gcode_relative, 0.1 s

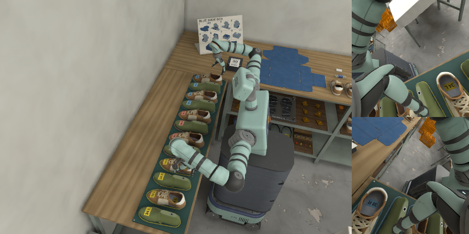R 355 -464 179, 31 -12 -94, -89 31 -33, 79, tips 12 -7 104, 18 86 105, 3 85 106. L 356 461 179, 32 11 -94, 89 31 34, 79, tips 13 6 105, 18 -85 106, 4 -85 106. Base. Camera 191 1190 1348, 19 -67 -72, -96 -29 1

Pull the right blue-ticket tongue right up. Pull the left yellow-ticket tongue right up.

T1 G91 G1 X-7.3 Y11.4 Z8.7 A0.5 B0.1 C-2.9 S79.9
T2 G91 G1 X-7.2 Y-12.5 Z9.6 A-0.1 B0.5 C3.3 S78.1
